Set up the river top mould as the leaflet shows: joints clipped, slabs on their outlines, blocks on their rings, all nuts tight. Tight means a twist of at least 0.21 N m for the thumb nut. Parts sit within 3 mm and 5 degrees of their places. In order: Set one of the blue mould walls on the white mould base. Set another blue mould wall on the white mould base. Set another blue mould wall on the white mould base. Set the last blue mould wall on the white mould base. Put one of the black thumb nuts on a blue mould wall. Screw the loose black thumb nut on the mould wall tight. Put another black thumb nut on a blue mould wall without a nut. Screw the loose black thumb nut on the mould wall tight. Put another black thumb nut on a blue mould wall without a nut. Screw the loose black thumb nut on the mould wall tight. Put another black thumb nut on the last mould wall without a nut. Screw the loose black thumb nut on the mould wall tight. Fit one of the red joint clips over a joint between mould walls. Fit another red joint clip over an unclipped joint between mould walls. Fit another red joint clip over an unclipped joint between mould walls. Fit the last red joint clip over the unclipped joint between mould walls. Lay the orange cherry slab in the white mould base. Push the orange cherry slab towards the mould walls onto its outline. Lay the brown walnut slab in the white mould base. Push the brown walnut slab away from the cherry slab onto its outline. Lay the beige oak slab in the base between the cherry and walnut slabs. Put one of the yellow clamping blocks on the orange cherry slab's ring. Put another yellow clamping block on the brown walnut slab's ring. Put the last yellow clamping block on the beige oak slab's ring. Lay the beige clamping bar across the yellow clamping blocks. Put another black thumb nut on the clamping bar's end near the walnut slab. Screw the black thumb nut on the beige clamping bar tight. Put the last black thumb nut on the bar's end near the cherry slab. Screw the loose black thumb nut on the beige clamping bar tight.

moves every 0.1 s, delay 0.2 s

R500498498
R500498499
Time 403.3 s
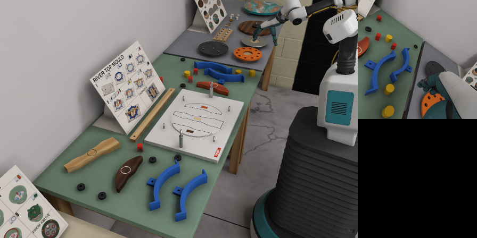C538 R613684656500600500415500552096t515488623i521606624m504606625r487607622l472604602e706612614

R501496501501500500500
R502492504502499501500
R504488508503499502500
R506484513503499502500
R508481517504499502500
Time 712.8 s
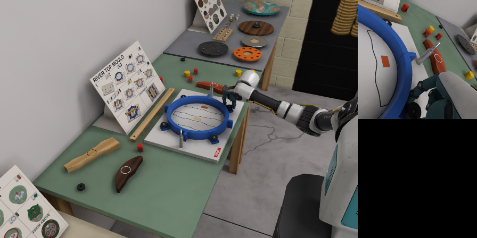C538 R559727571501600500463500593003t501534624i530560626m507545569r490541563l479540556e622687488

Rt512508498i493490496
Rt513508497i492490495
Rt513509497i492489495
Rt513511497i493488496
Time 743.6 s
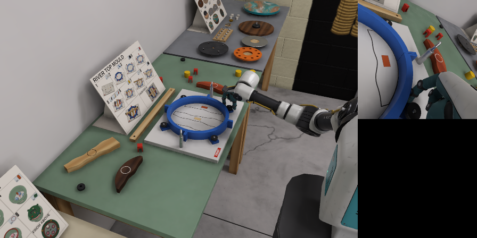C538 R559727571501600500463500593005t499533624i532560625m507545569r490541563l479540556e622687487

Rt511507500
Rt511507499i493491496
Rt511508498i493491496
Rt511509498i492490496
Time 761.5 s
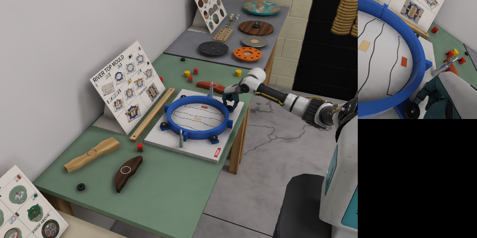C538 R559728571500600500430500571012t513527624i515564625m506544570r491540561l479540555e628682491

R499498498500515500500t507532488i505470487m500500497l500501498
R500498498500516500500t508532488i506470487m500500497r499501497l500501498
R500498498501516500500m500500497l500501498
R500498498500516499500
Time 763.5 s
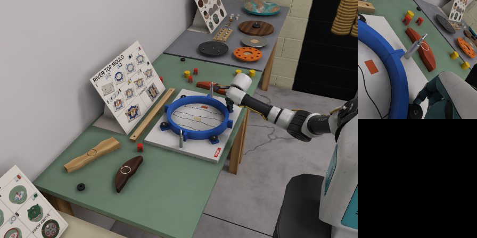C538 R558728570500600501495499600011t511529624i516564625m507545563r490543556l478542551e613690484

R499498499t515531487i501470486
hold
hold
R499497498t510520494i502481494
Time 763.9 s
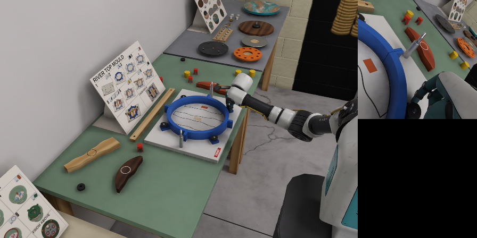C538 R558728570500600501493499600011t514528624i517564625m507545563r490543556l478542551e614690484

Rt502504499i502497499
R500496498t500499500i502502500
R500495499t500497500i501503500
R500487499t501492500i501506500m500500502r500499501l500499501
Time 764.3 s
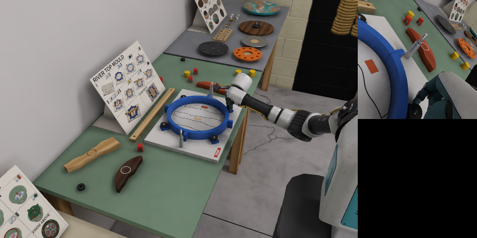C538 R558728570500600500493500600013t513527624i518566626m507545563r490543556l478542551e614690484

R500478499t502492500i499507500m500499505r500499502
R501471499t502496500i498504500m500498507r500498506l500499504
R501471499t501500500i497501500m500499507r500499504
R501480499i498499500m500500506r500497504l501499506
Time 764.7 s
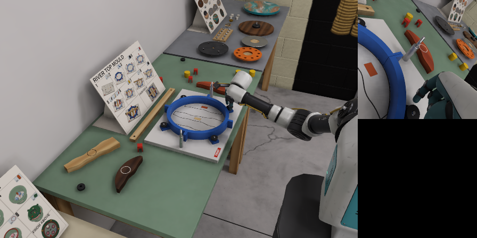C538 R558721570500600501494499600024t515520624i517573626m507544568r490542558l478540552e614688486

Rr500499505
Rl501499504
Rm500500501r500501503
hold
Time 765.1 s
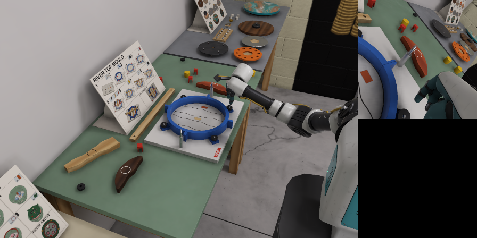C538 R558716570500600500494500600022t515521624i516572626m507544573r490540564l478539558e614687487

R500492498t500501500
R500482498500499500500
R500472499500494500500
R500466499500484500500
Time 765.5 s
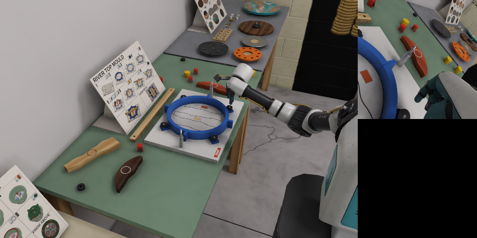C538 R558714570500600500493500600021t515521624i515572626m507543574r490540566l479539559e614686488

R502470499500476500500
R502479499500473500500
R501490499499475500500
R500495499500480500500
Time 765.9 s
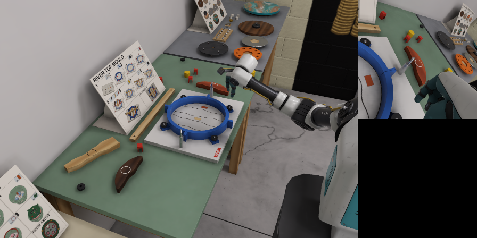C538 R558704570500600500471500596021t515522624i515572626m507543574r490540566l479539559e623679493

R500497499500487501500
hold
hold
R500499498500500500500
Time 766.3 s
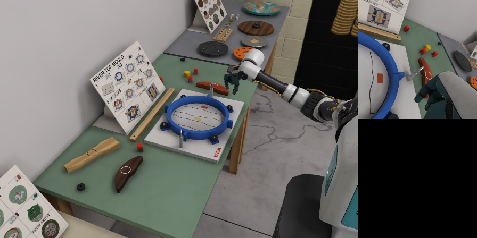C538 R558703570500600500449500586021t515522624i515572626m507543574r490540566l479539559e628676495

hold
hold
B500498501
B500494503
B501488504
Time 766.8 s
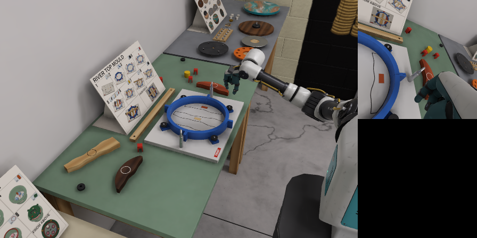C538 R558703570500600500449500586021t515522624i515572626m507543574r490540566l479539559e628676495

R501499500 B501483506
B501479508
B501475510
B502470511
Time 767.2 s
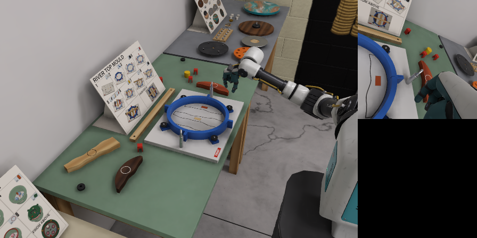C538 R557703576500600500447500585021t515522624i515572626m507543574r490540566l479539559e628676502

B502466513
B502463514
B502459516
B503456517
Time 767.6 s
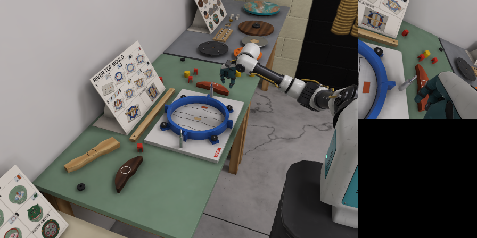C538 R554703587500600500444500583021t515522624i515572626m507543574r490540566l479539559e628676515

B503454518
B503452518
B503449519
B503447520
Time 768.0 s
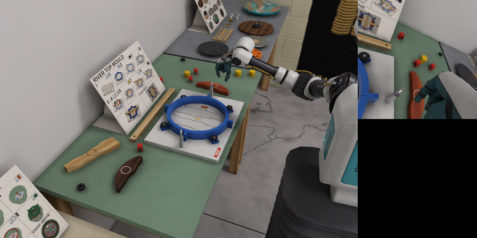C538 R550703602500600500440500580021t515522624i515572626m507543574r490540566l479539559e627676534

B503447521
B504445521
B504446521
B503445521
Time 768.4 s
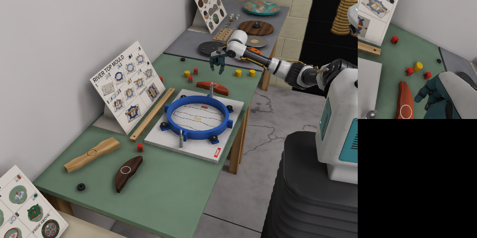C538 R544703619500600500435500576021t515522624i515572626m507543574r490540566l479539559e625676557

B503447521
B503447520
B503448520
B503451519
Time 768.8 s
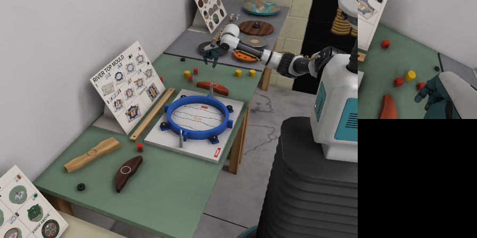C538 R537703637500600500431500572021t515522624i515572626m507543574r490540566l479539559e622676579

B503452518
B503455517
B503458516
B502461515
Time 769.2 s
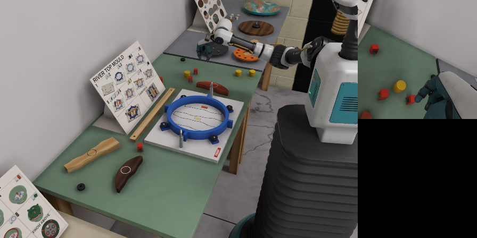C538 R530703652500600500427500568021t515522624i515572626m507543574r490540566l479539559e617676599

B502465513
B502469512
B502473510
B501477509
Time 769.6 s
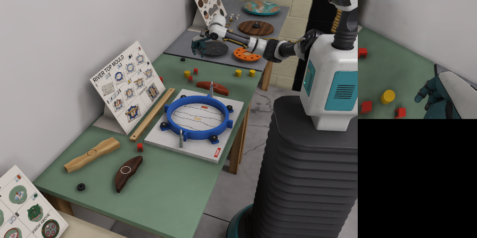C538 R524703663500600500424500565021t515522624i515572626m507543574r490540566l479539559e614676613

B501481507
B500486506
B500491504
hold
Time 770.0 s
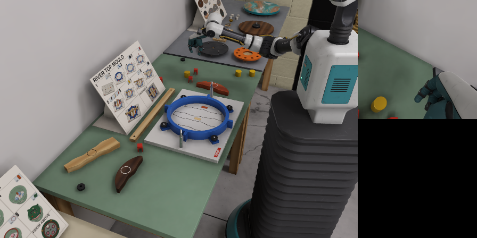C538 R520703669500600500423500563021t515522624i515572626m507543574r490540566l479539559e611676621

hold
hold
hold
hold
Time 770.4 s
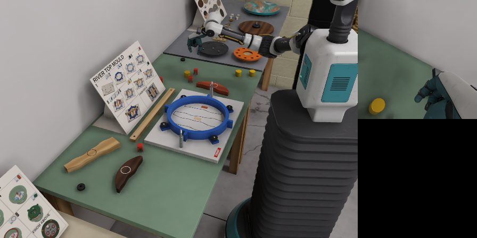C538 R520703669500600500422500563021t515522624i515572626m507543574r490540566l479539559e611676622

R502500501500492500500
R504501500500482500500
R506507501500472500500
R507515501500468501500
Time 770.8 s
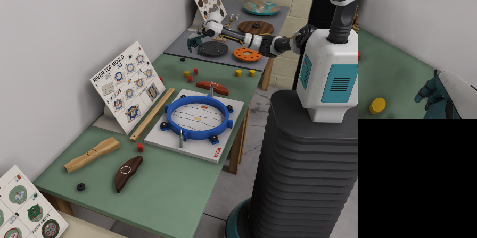C538 R520704669500600500416500555021t515522624i515572626m507543574r490540566l479539559e613674624

R506531501500474501500
R504542500500483501500
R502544498500492500500
R500532499500497500500
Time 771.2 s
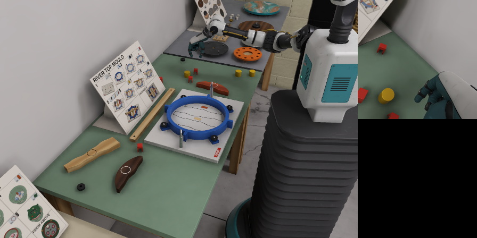C538 R522717670500600500402500521021t515522624i515572626m507543574r490540566l479539559e615673625

R501517498
R501505498
hold
hold
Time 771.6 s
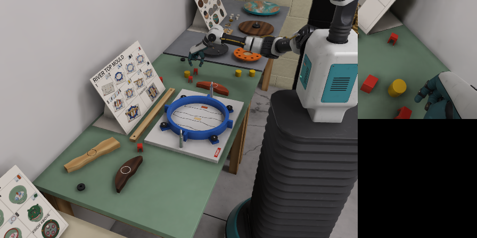C538 R522724670500600500402500520021t515522624i515572626m507543574r490540566l479539559e613677622

R501499499
R501501499
R501503498
R501503498
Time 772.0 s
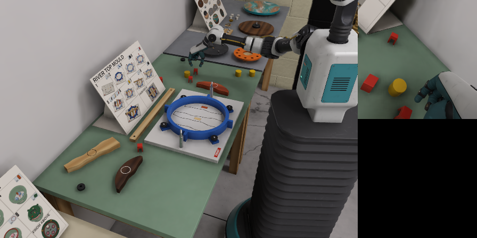C538 R522725670500600500402500520021t515522624i515572626m507543574r490540566l479539559e613677622

R501504498
R501504498
R501504498
R501503499
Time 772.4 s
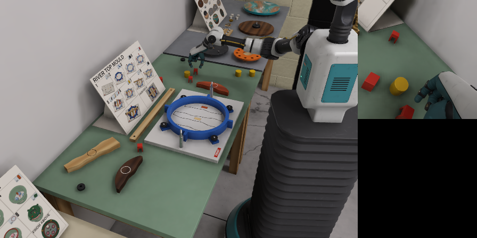C538 R522727670500600500402500520021t515522624i515572626m507543574r490540566l479539559e613678621

R501503499
R500503499
R500503498
R501503498
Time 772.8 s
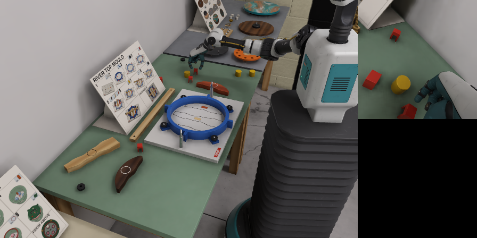C538 R522729670500600500402500520021t515522624i515572626m507543574r490540566l479539559e612679621

R501504498
R501504499
R501503499
hold
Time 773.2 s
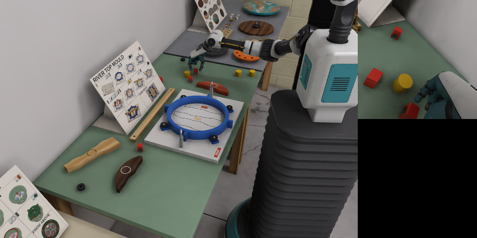C538 R522731670500600499402500520021t515522624i515572626m507543574r490540566l479539559e612680620

hold
hold
Rt500504500i500494500
hold
Rt500504500i500494500
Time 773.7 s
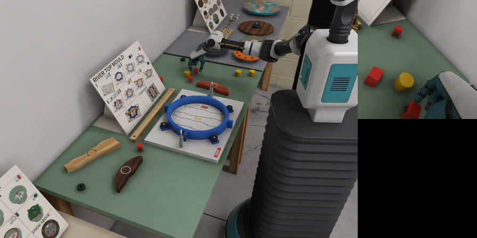C538 R522732670500600500402500520020t515522624i515571626m507543574r490540566l479539559e612680620

Rt500504500i500494500
Rt500504500i500494500
Ri500494500
hold
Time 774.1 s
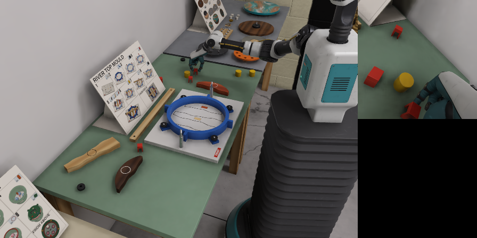C538 R522732670500600500402500520010t515528624i515563626m507543574r490540566l479539559e612680620

Rt500507498i501492497
Rt501515496i503485495m500500497r500500497l500500498
Rt501520493i503481492l501500497
R501496498t502520494m500500497r500500497
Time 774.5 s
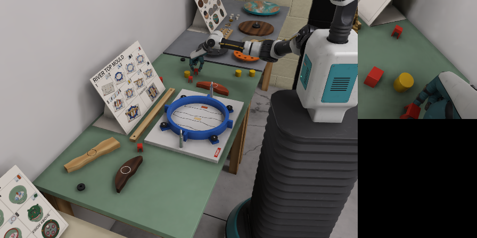C538 R522732670500600500402500520008t515529624i516561625m507544572r490540564l479539558e612680620

R501485498t502520494i503480493m500500497r500500497l501501497
R500471498m500500497
R499457494500498500500m500500497r500500497l500500498
R496451487500495500500m500500497r500500497l500500498
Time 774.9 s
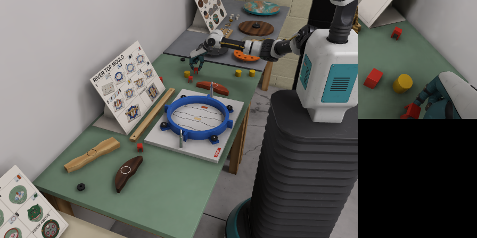C538 R522727670500600500402500520008t515529624i515560626m507544569r490540561l479540555e613678621

R491458472500489500500
R484471458500484500500m500500497r500501498l500501498
R481486448500480500500
R479493445500479500500m500500497r499501498
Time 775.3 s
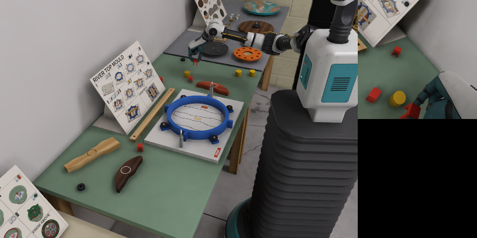C538 R519712660500600500400500507008t515529624i515560626m507544566r491540558l479540553e614674624

R479498444499478500500
R478498445499478500500m500501498r499501499l500501499
R478498445500478500500
R479498444500479500500
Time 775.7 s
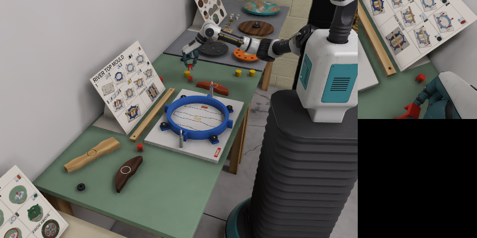C538 R509711637500600500403500475008t515529624i515560626m507545563r490542556l478541551e605681617

R480498445500479500500r500502499
R480498445500479500500
R479497445500479501500
R479498445499479500500
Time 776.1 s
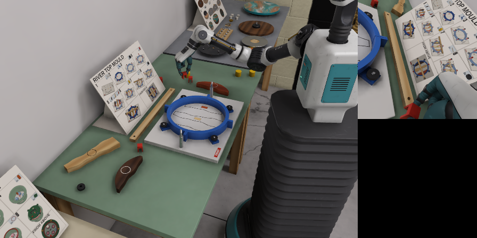C538 R502711618500600500413500451008t515529624i515560626m507545563r490543556l478542551e592687605

R479498445499479500500
R480498444500478500500
R480497444500478500500
R480497445500479500500
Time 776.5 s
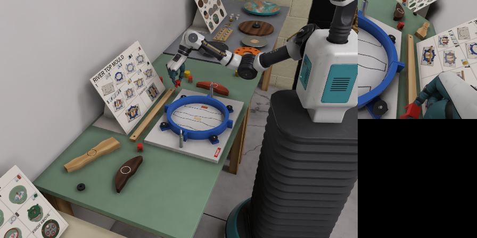C538 R493711597500600500431500428008t515529624i515560626m507545563r490543556l478542551e578688590

R480497446500479500500
R482499450500481501500
R487505462500485501500
R492511476500491500500
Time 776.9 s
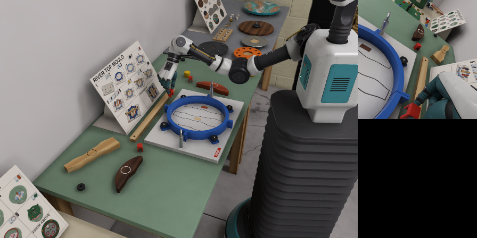C538 R485711576500600500454500411008t515529624i515560626m507545563r490543556l478542551e566682575

R497510489500496500500
hold
hold
hold
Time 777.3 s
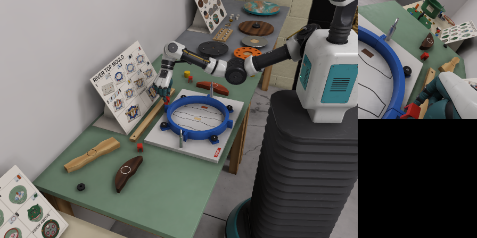C538 R482715570500600500461500408008t515529624i515560626m507545563r490543556l478542551e563680570

hold
R501499498
R501501498500501500500
R501504498499502500500
R501505499
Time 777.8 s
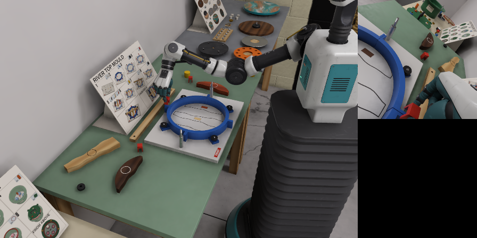C538 R482715570500600500461500408008t515529624i515560626m507545563r490543556l478542551e563680570

R501505499
R501504499
R501504498
R501504499
